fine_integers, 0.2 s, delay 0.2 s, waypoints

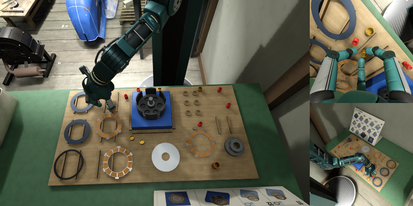R 406 -219 860, 4 -8 -100, -39 92 -9, 26, tips 0 -21 152, 19 11 152, -18 11 152. Base. Camera 679 30 1450, -46 -8 -89, -16 99 -1
40559,-21922,85985,-6160,30573,-1318,2633,0,-2140,15233,1875,1083,15212,-1848,1067,15220,0,0,0

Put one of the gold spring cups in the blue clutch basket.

40559,-21922,85385,-6153,30565,-1322,2670,0,-2124,15228,1900,1104,15224,-1872,1088,15231,-36,0,1
